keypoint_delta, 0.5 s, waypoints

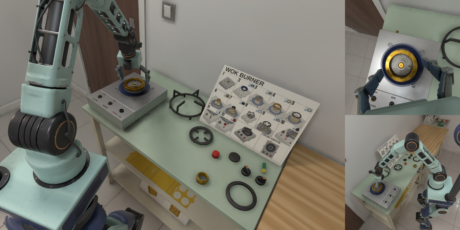R -150 604 901, 5 95 30, 99 0 -17, 123. Base. Camera 739, 5 68 73, 100 -7 0

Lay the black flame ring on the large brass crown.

R612503362535500544515499448 B500500500
